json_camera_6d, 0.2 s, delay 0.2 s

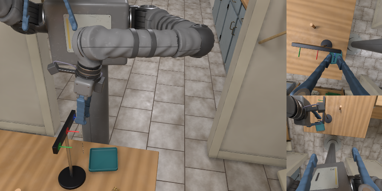R -276 -207 800, -6 80 60, -99 4 -16, 124. L -183 63 811, -23 77 60, 12 -59 80, 18. Camera 773, 6 -80 -60
{"right": {"position": [-0.276, -0.207, 0.800], "rotation": [0.152, 0.599, -0.786, -0.986, 0.042, -0.159], "gripper": 0.124}, "left": {"position": [-0.183, 0.063, 0.811], "rotation": [-0.964, -0.261, -0.043, 0.123, -0.587, 0.800], "gripper": 0.018}}

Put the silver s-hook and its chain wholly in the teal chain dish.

{"right": {"position": [-0.276, -0.207, 0.800], "rotation": [0.153, 0.599, -0.786, -0.986, 0.042, -0.159], "gripper": 0.124}, "left": {"position": [-0.187, 0.066, 0.814], "rotation": [-0.964, -0.262, -0.044, 0.124, -0.587, 0.800], "gripper": 0.013}}
